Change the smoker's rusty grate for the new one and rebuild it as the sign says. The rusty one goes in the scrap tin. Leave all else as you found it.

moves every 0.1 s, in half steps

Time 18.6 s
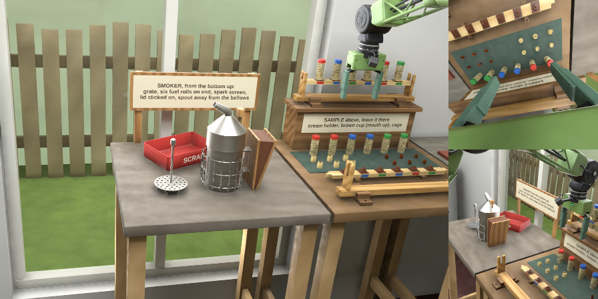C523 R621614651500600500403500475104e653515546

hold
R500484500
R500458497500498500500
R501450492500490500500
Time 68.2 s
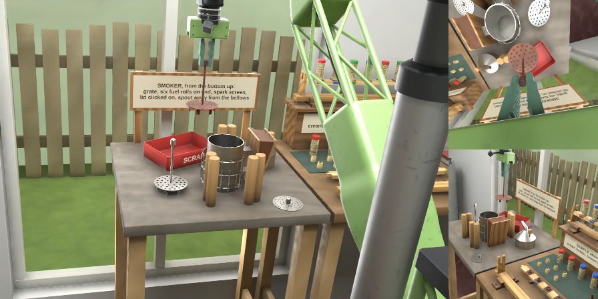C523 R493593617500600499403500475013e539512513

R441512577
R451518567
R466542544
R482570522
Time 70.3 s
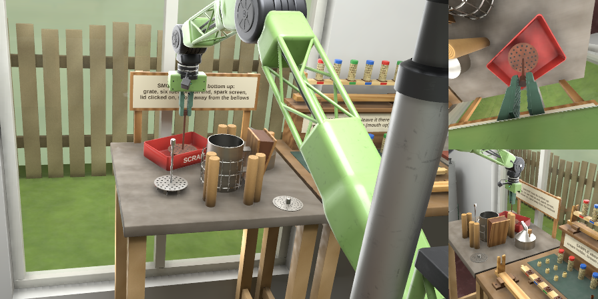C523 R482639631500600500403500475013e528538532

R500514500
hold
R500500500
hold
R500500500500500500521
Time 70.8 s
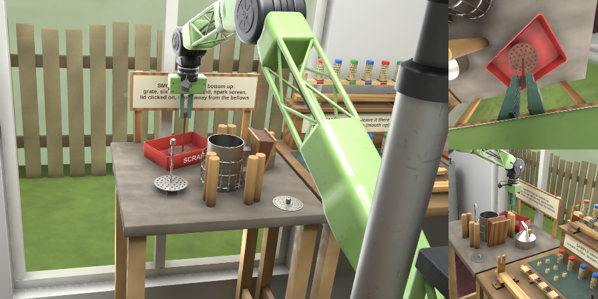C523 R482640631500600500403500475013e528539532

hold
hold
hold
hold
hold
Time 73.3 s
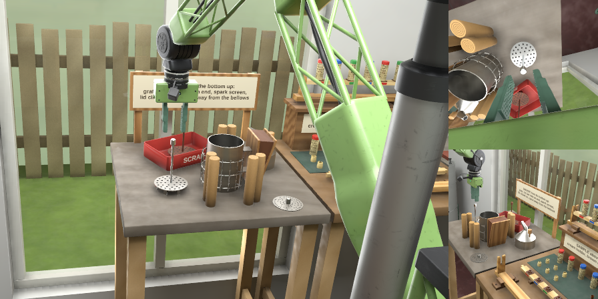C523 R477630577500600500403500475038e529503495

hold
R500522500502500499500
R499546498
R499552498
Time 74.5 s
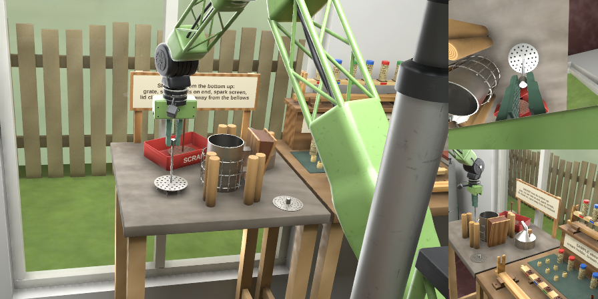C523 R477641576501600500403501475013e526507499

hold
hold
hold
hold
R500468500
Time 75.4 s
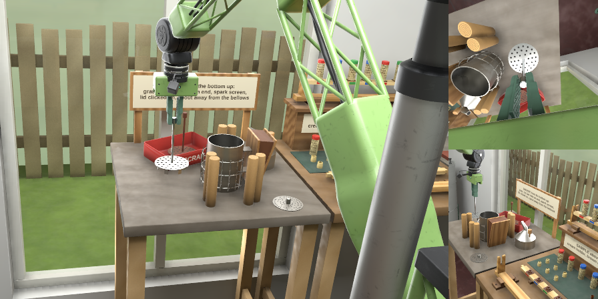C523 R477622576501600500403501475013e530500492

R501392502
R504400502
R511412504
R534440511
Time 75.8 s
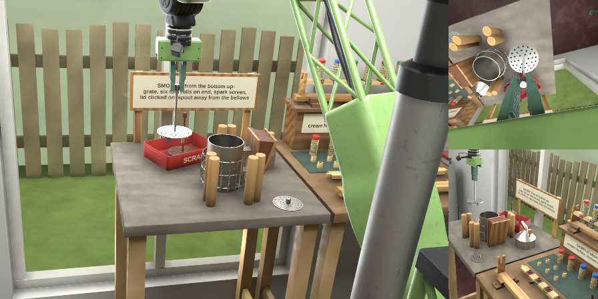C523 R478600577501600500403501475013e535494485

R560470521
R582490530
R596502534
R601506538
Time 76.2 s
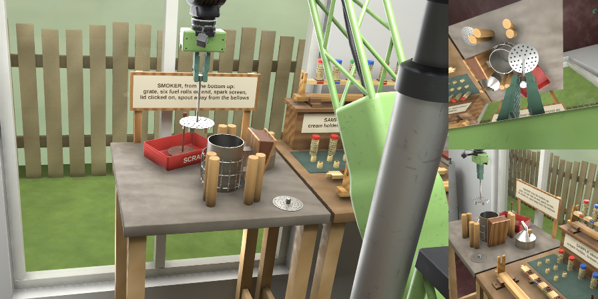C523 R496596583500600500403500475013e545492486

R597506536
R578504528
R555502518
R527500509
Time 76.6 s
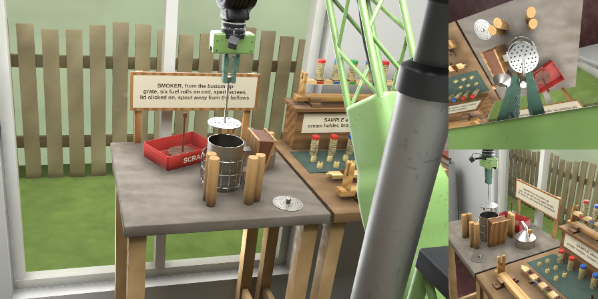C523 R513597589500600500403500475013e553491489

R508500504
hold
hold
hold
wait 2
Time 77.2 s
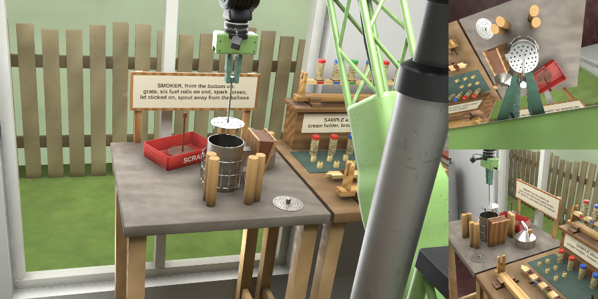C523 R514597589501600500403501475013e553491489

R500514497
R500530497
R500538500
R500536500
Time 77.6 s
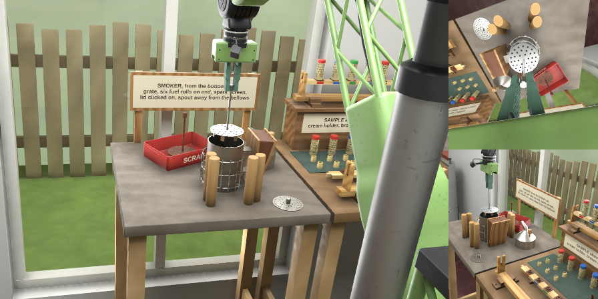C523 R514604589501600500403501475013e552492491

R500532500
R500528500
R500528500
R500530500
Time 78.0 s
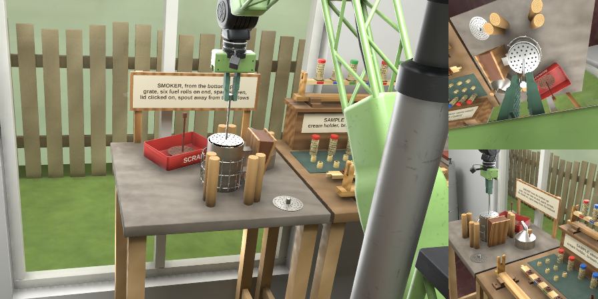C523 R514610589501600500403501475013e552494493

R500544500
R500562500
R500580500
R500590500
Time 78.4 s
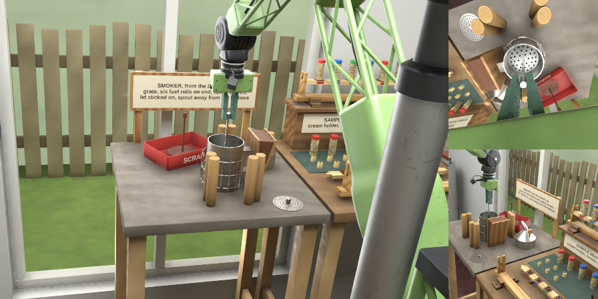C523 R514626589501600500403501475013e549498498

R500580500
R500564500
R500544500
R500528500
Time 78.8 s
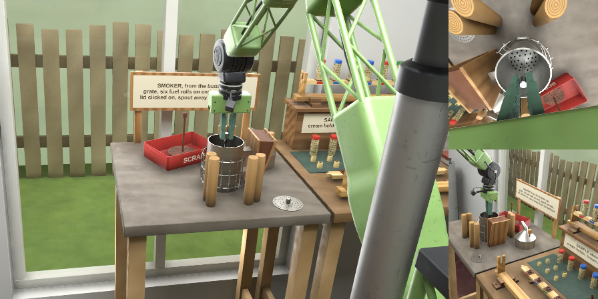C523 R514639589501600500403501475013e547503505

R500512500
hold
hold
R500500500500500500521
hold
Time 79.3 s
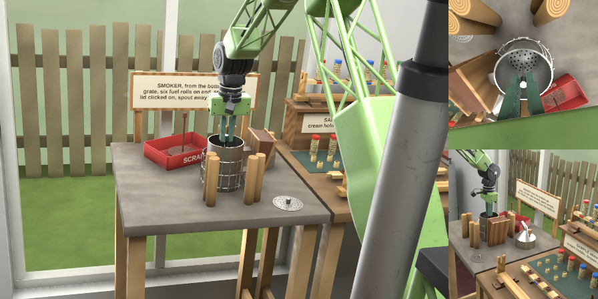C523 R514640589501600500403501475013e547504505

hold
hold
hold
hold
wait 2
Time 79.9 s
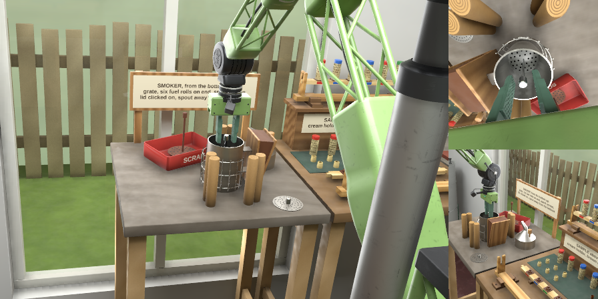C523 R514640589501600500403501475034e547504505

R500468500
R500438503
R501432512
R502452532500500500538
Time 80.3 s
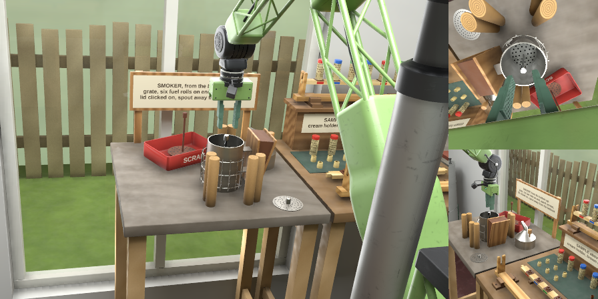C523 R514628591501600500403501475034e548500502

R503476562
R503498584
R504518599498500501500
R506518597
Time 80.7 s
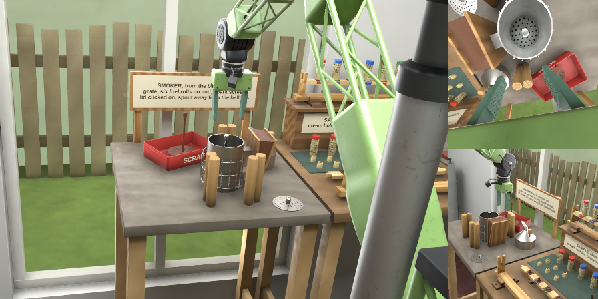C523 R515628610500600500403500475072e549509512

R505516580
R501512556
R499504528
R502502509
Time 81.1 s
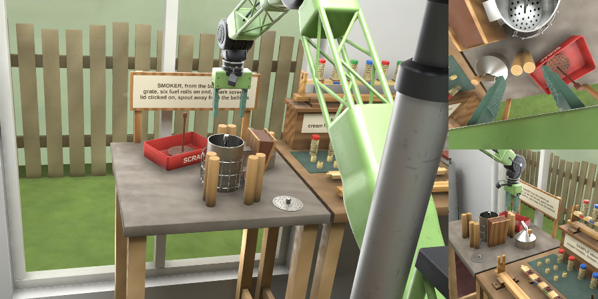C523 R515630621500600500403500475072e548517521

hold
hold
hold
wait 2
R498516501501504502500
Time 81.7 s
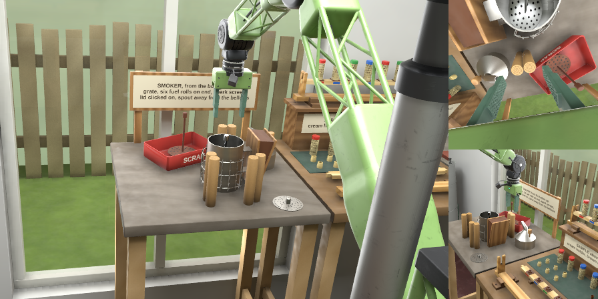C523 R515630621500600500403500475072e548517521

R498532501501506502500
R498540501
R500540500
R500534500
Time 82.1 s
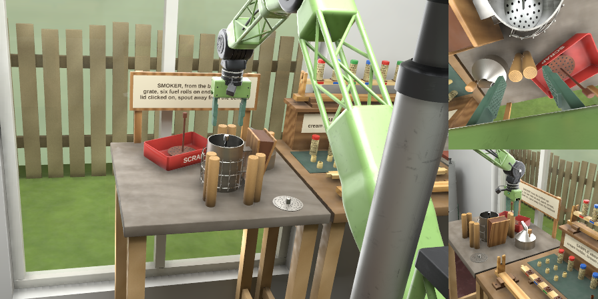C523 R515638621499600500403499477072e547520524

R500528500
R500516500
hold
hold
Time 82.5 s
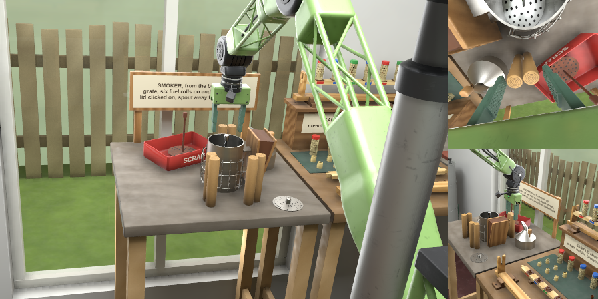C523 R515642621499600500403499477072e547521525

R502498499500500500481
hold
R500500500
hold
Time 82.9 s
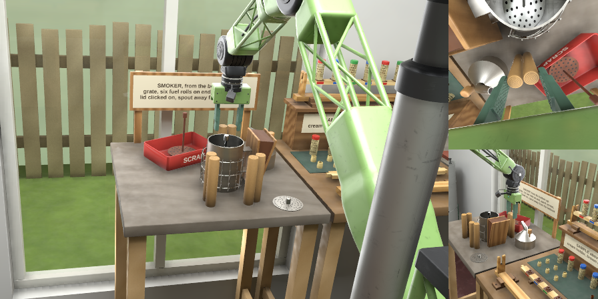C523 R515641621499600500403499477056e547521525

hold
hold
hold
R500502500500500500507
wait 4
R500470500
R500436500
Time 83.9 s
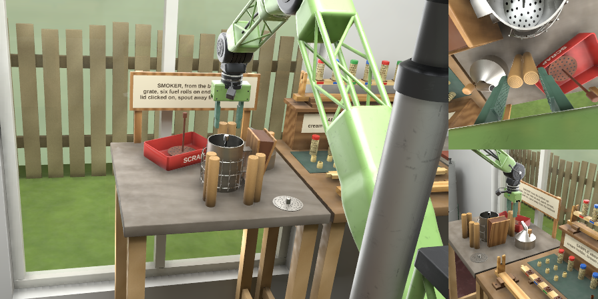C523 R515637621499600500403500477056e547520524

R500408500
R498400501
R500394500
R502394499
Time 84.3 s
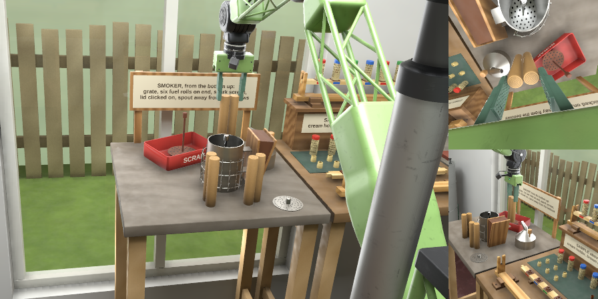C523 R515614621499600501403500477056e549513518

R500400497
R498408491
R496432472
R493462449500498500500
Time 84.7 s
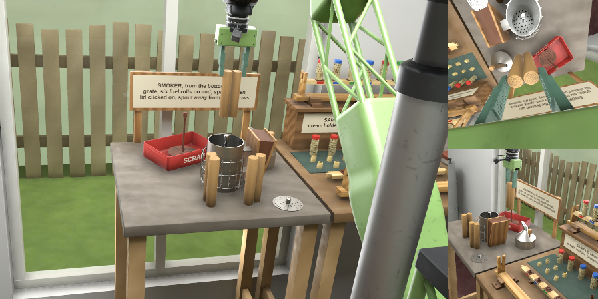C523 R515597616499600501403499477056e551507511

R489488425
R487502409499498498500
R488506420
R492504445500498500500
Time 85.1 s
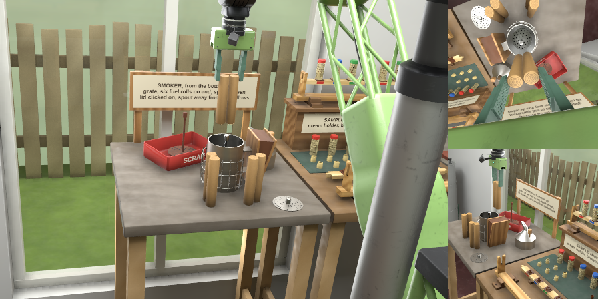C523 R512597599500600501403500476056e551497498

R498502471
hold
hold
hold
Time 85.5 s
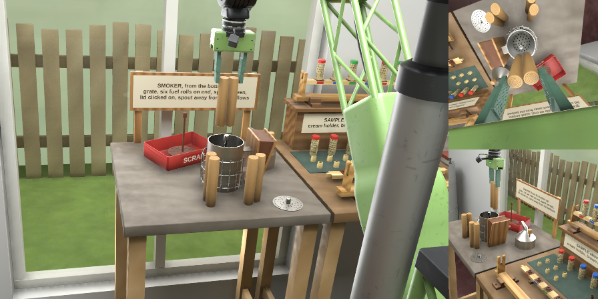C523 R512597597500600501403500475056e552495495

hold
hold
hold
R498514501498500501500
R498528501497500500500
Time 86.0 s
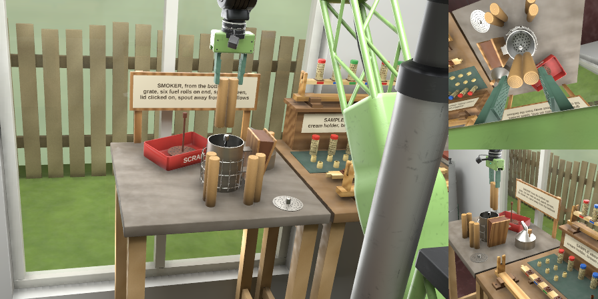C523 R512599597499600500403499475056e552495495

R498542501
R499550498
R500562500
R500572500
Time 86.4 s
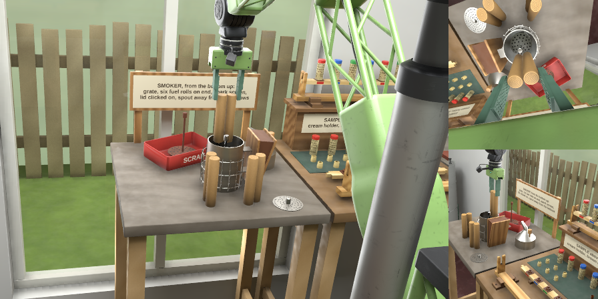C523 R512612597500600499403500475056e550498499

R500584500
R500590500
R498580501
R500564500
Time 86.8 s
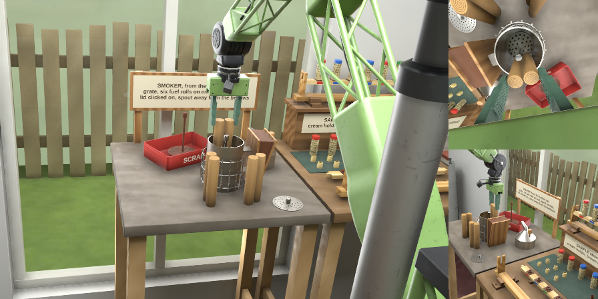C523 R512630597500600499403500475056e547504506

R500544500
R502528499
R500512500
hold
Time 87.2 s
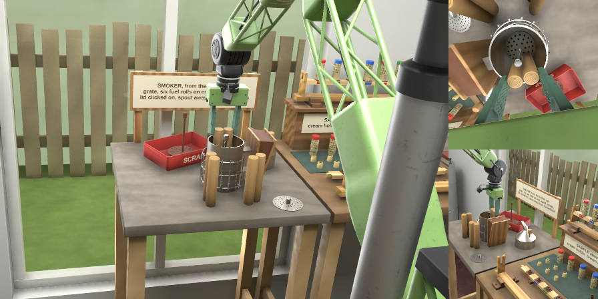C523 R512635597500600499403500475056e546506508

hold
hold
R500500500500500500512
hold
hold
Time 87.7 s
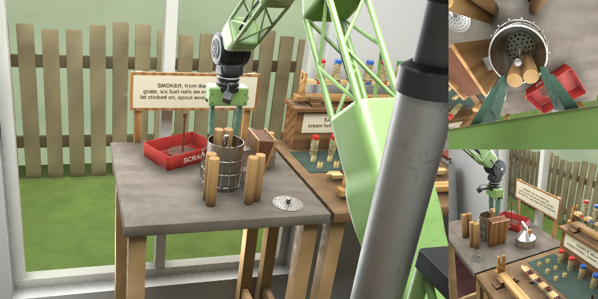C523 R512635597500600500403500475068e546506508

hold
hold
hold
hold
R500472500
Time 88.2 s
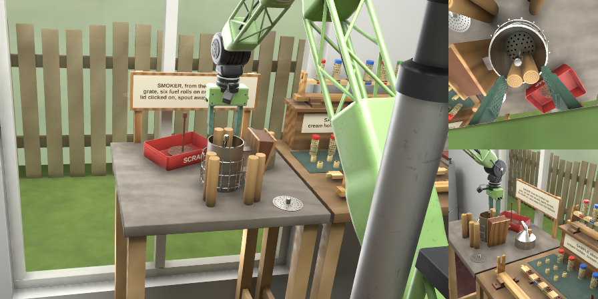C523 R512635597500600500403500475068e546506508

R502446496500498500503
R510448484500494500500
R520468474500488500500
R535488454500478500500
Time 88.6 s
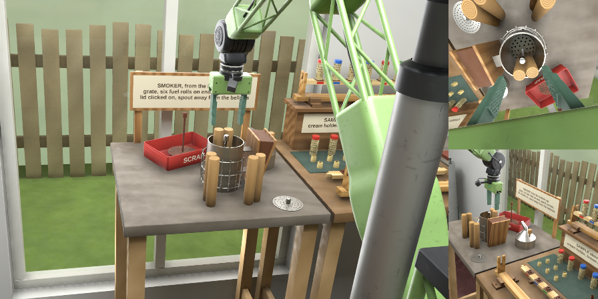C523 R514626594500600500404500470071e549501502

R546502436500470500500
R551512429500466500500
R553514428500466500500
R554512427500466500500
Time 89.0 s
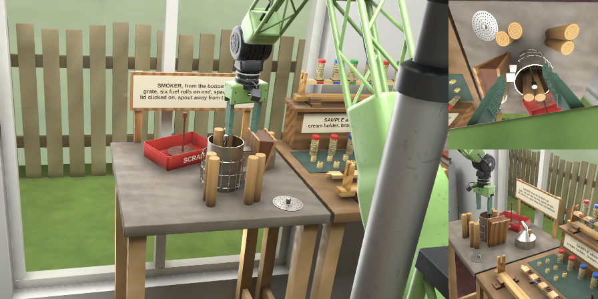C523 R525628579500600500415500448071e556493493

R552510431499466498500
R541508445499474498500
R529508462497482500500
R515504480
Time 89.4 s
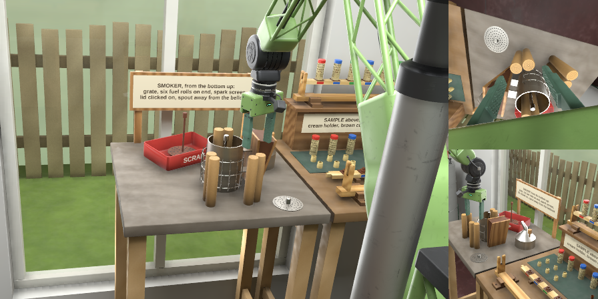C523 R534629566500600500427500431071e560488486

R505500493500498500500
hold
hold
hold
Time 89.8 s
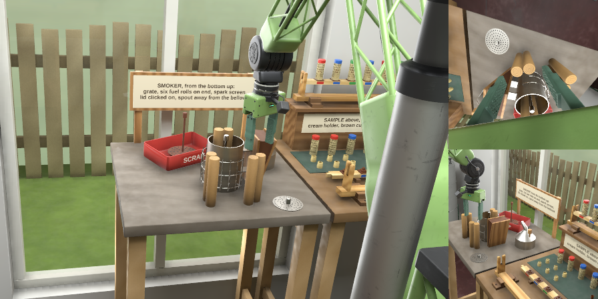C523 R535629565500600500428500430071e561487485

hold
hold
R500516503
R501532504500502500500
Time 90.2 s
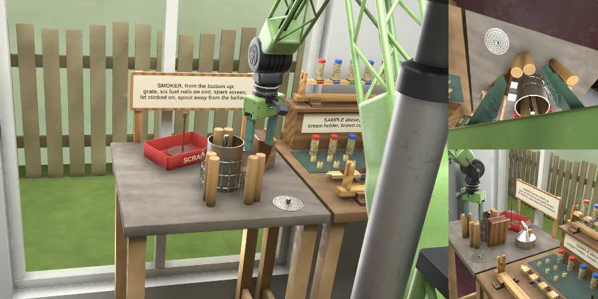C523 R535632566500600500428500431071e561488486

R501542504
R500540500
R499536498
R500530500
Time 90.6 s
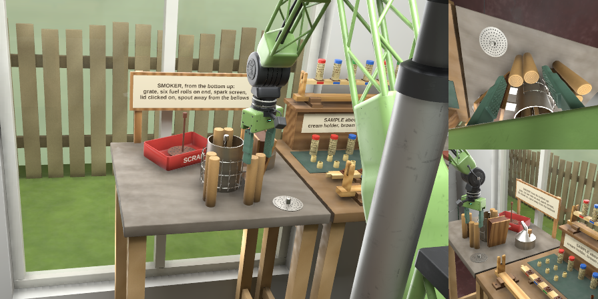C523 R535640566500600500427500431071e559491492

R502514499
R500504500
hold
R500500500500500500482
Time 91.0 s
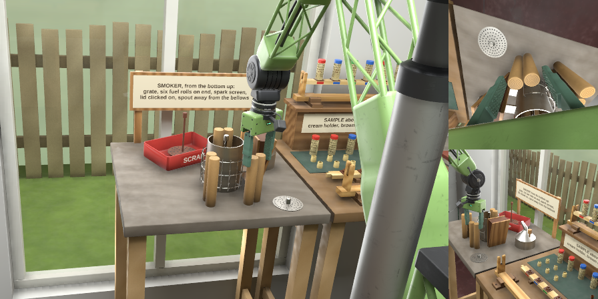C523 R535642566500600500427500431071e559492493

hold
hold
hold
hold
hold
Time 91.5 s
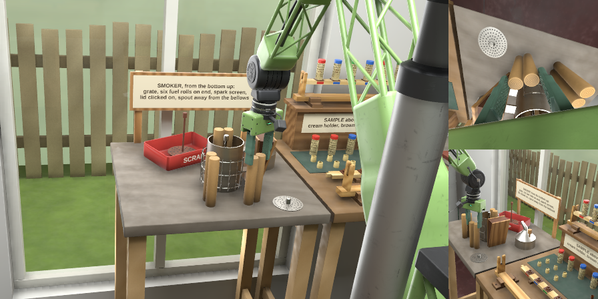C523 R535642566500600500427500431056e559492493

R500470500
R500438500500500500507
R500414500
R498406501
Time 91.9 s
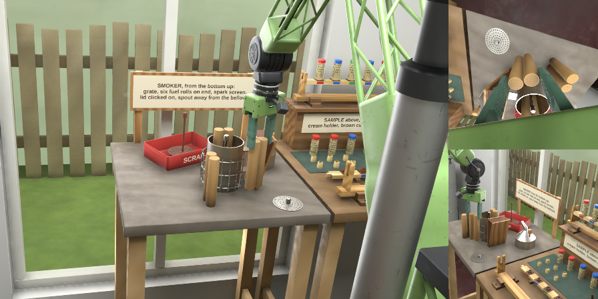C523 R535627566500600500427500431056e561487486

R500400500
R502398499
R501402502
R497408502500498500500
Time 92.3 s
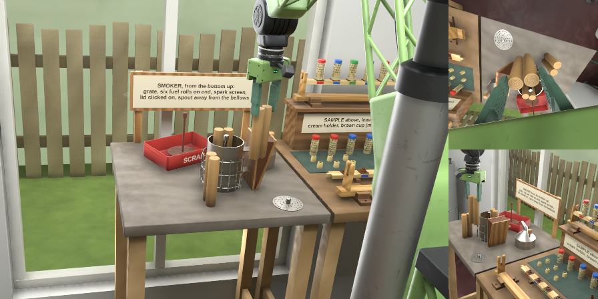C523 R535605566500600500428500431056e565481474

R490432513500490500500
R484456525499482498500
R477482539499474498500
R472496545500468500500
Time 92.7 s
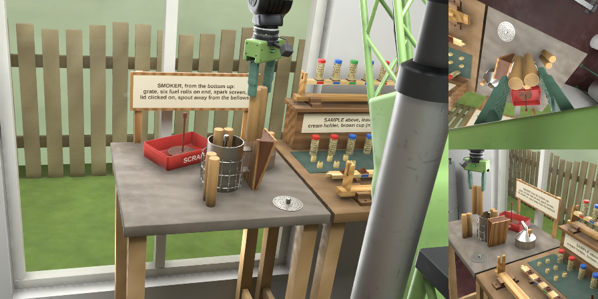C523 R531596572501600499440500420056e564481474

R469502548501466502500
R469504548501466502500
R470504546500466500500
R472506545500468500500
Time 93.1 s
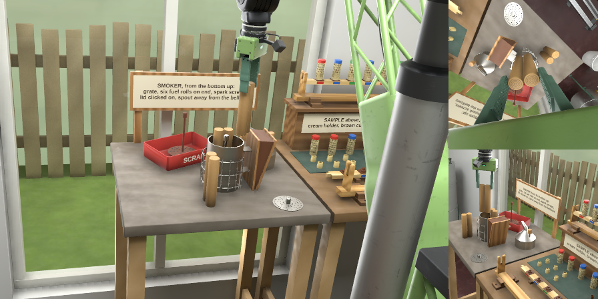C523 R524597583500600499463499407056e560486482

R476504537503474500500
R484502525503482500500
R491500512500492500500
hold
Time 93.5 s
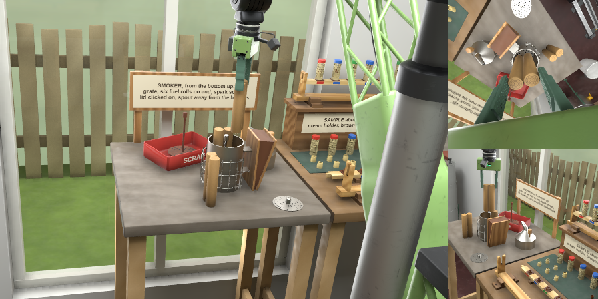C523 R521597588500600500473500404056e557489487

R500500500500500500500
hold
hold
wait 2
R500514500
